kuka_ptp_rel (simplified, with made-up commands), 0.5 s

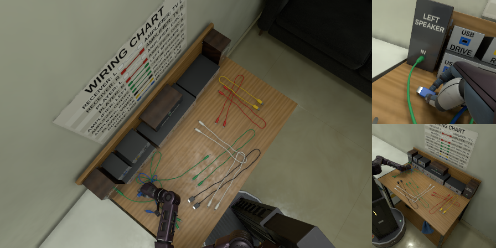R joints 73 13 121 116 -1 -76 -69, 299 -559 17, 51 -16 -85, 17 -95 27, 0, tips 14 33 103, 13 53 106, 5 36 58, -8 35 51, -18 34 46. Torso joints 569. Base. Camera 81 -462 1240, -15 -19 -97, -79 62 0

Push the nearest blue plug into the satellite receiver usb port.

PTP_REL {A1 7.41, A2 7.98, A3 -1.66, A4 -5.29, A5 -21.10, A6 -0.17, A7 5.87}
GRIP(0.2)
